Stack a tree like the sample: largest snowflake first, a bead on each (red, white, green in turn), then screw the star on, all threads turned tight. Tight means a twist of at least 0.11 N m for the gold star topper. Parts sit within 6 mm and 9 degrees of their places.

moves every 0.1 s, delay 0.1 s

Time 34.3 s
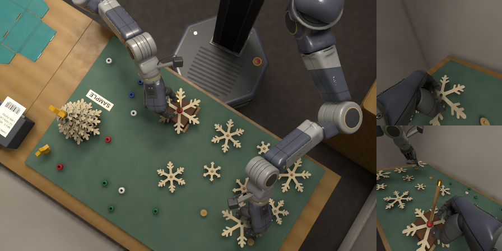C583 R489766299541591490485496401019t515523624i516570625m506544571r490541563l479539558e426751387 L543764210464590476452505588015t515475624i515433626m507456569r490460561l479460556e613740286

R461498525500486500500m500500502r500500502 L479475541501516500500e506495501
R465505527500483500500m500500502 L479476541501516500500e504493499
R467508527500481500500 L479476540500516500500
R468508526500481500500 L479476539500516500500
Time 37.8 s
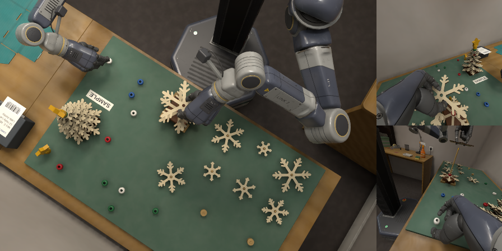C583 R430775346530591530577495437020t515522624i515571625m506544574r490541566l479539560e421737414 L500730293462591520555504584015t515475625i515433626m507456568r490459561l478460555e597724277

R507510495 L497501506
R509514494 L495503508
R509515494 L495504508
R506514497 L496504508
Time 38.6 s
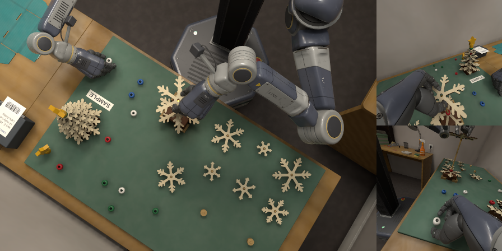C583 R433785343530590530577495436020t516522624i515571625m506544574r490541566l479539560e423742412 L497733297463591520555504584015t515475625i515433626m507456568r490459561l478460555e592725277

R501501501t498500500 L500503499
L500502499
L500502499
L501502500
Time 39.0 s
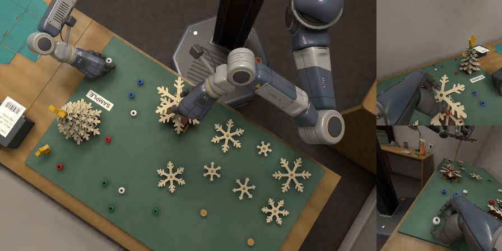C583 R433785343530591530577496437020t516523624i515571625m506544574r490541566l479539560e422742412 L497735297462591520555504584015t515475625i515433626m507456568r490459561l478460555e593725277

L502502501
Rt497500501
hold
L501500501
Rt496500500
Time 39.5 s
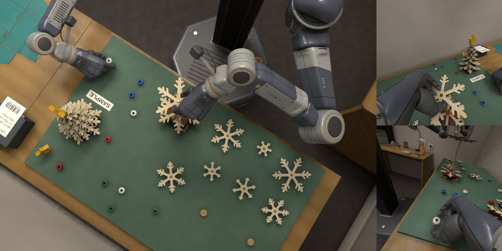C583 R433785343530591530577496436019t516523625i515571625m506544574r490541566l479539560e422742412 L497736297462591520555504584015t515475625i515433626m507456568r490459561l478460555e593726277

hold
hold
Rt498506499i500495500 L501507500
Rt499506499 L501517500
Ri500495500 L501527500
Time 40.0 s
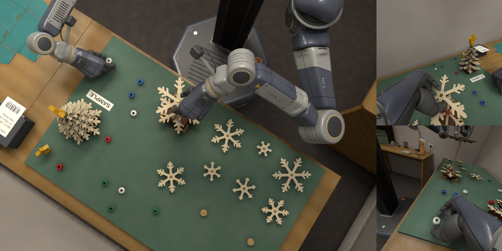C583 R433785343530591530577496436018t516523625i515570625m506544574r490541566l479539560e422742412 L497737297462591520555504584015t515475625i515433626m507456568r490459561l478460555e594727277

Rt499505500i500495500 L501535500e512521507
Ri500495500 L501539501
Rt498505500i500495500 L501539501
Rt499506500i501495500 L501538501
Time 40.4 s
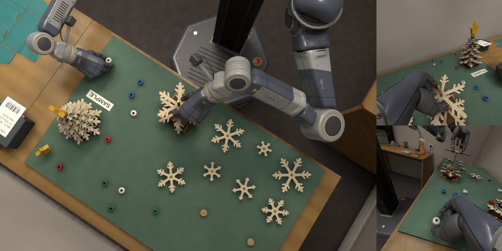C583 R433785343530591530577496436012t517527625i515563625m506544574r490541566l479539560e422742412 L497752297462591520555504584015t515475625i515433626m507456568r490459561l478460555e598737280

Rt499506499i501495500 L501536500e511521512
R502497501t498504499i500497499 L502531500e510515510
R503491500t498506498i500495498m500500498r500500498l500500498e497493500 L502524500
R505480498t500505498m500500497r500500497 L501516501
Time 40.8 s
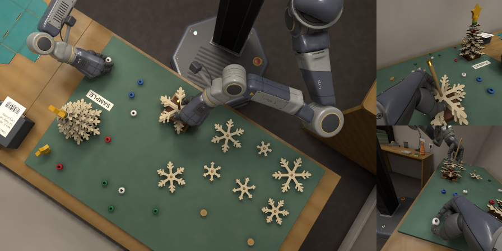C583 R433784343530591530577496437009t516529625i516561626m506544574r490541566l479539560e422742412 L497768297462590520555504584015t515475625i515433626m507456568r490459561l478460555e603746285

R508472495m500500497l501500497 L501509501t500495499i500505499
R517469488m500500497r500500497 L501504500t500498500i500502500
R526468480 L502501500t500501500i500499500
R531468476t501506499m500500498l500501499e493487480 L502500501t500502500i500498500
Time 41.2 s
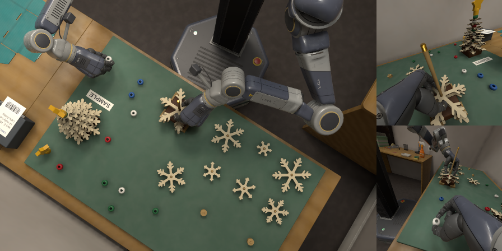C583 R437774340530591530577496437008t515529624i515560625m507544571r490541563l479539557e420738411 L497773297462591520555504584015t515475625i515433626m507456568r490459561l478460555e604749287

R532468475e493485478 Lt500503500i500497500
R532468475e494486475 L502499502t500505500i500496500
R532468476e495486473 L502498502t500507499i500493499m500500502r500500502l500500502
R532468476e496483472 L501493501t500504499l501501502
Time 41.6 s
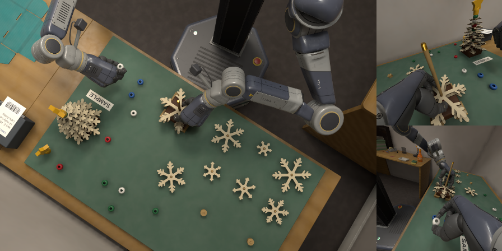C583 R450760328530591530577496437008t516529624i515561625m507544569r490541561l479540556e417732401 L497773297462591520555504584021t515478625i515429626m507456568r490459561l478460555e604749287

R532469475 L502486500t500501500i500498500m500500505l501501503
R532469475 L509482496t500499500r500500502l500500502
R532468475 L517481491l500500502
R532468476e504478467 L529481484500501500500t500499500m500500502r500500502e532488507
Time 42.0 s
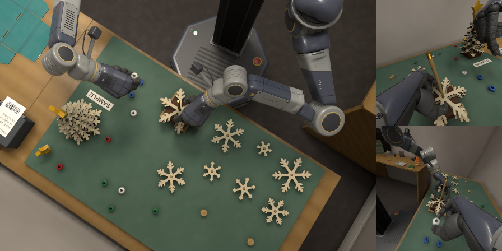C583 R463746317530591530577496437008t516529624i515561625m507544569r490541561l479540556e416725388 L498768296462591520555504584026t515482625i515425626m507456573r490459563l479461558e605747286

R532469476e506477467 L539484478500502500500e545488516
R531472477e509480468 L544491476500504500500r500501501e552494526
R529477478e510483469 L546500475500506500500r500501501e550498534
R526484480e511487473 L547504475500507500500e545500538
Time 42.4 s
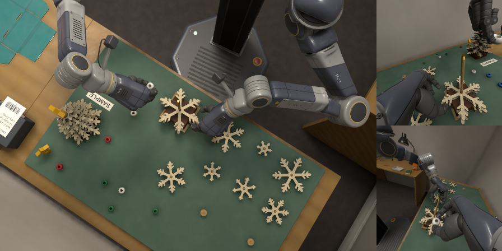C583 R477733306530591530577496437008t516529624i515561625m507544569r490541561l479540556e419715373 L514762287463591521557504582025t515481624i515425626m507457574r490459565l479461559e623743293

R523490482 L547506476500508500500e537501538
R519496486 L546507476500508500500e528502535
R515499489 L546507476500508500500e520502530
R510501493 L546506476499508500500e514503524
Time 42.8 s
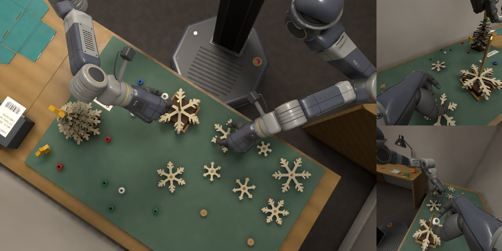C583 R487728297530590531577496437008t516529624i515561625m507544569r490541561l479540556e423710363 L534764276465590525566504575025t515481624i515425626m507457574r490460566l479461559e640743309

R506501496 L545506476499508500500e509504518
L545506477500508499500e505502511
L546506477500508499500e503500506
L546507476500508500500e501499501
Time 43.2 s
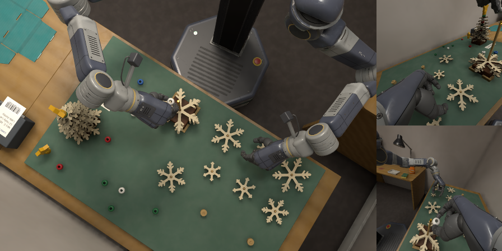C583 R490728294530590530577496437008t516529624i515561625m507544569r490541561l479540556e425710360 L554767265468590529574505567025t515481624i515425626m507457574r490460566l479461559e645744318

L545507476499507500500e500497496
L543506478499507499500e499494492
L540505480500507499500e498492489
L535504482500506499500e497492488
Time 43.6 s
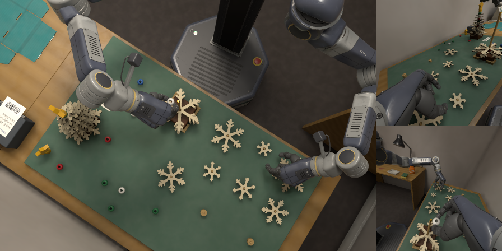C583 R490728294530590530577496437008t516529624i515561625m507544569r490541561l479540556e425710360 L574770254471590532581505558025t515481624i515425626m507457574r490460566l479461559e645743318

L529504485499505499500e496494488
L522503489499504500500e497494490
L516502492500503500500
L512501495500502499500
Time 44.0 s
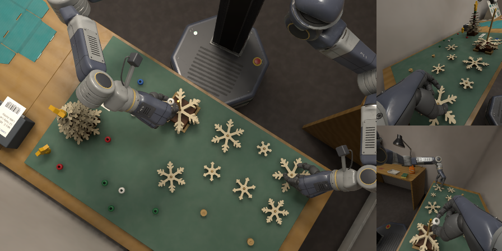C583 R490728294530591530577496437008t516529624i515561625m507544569r490541561l479540556e425710360 L588772246474590534585505552025t515481624i515425626m507457574r490460566l479461559e644741314

L508500497
L504500499
hold
L500499501
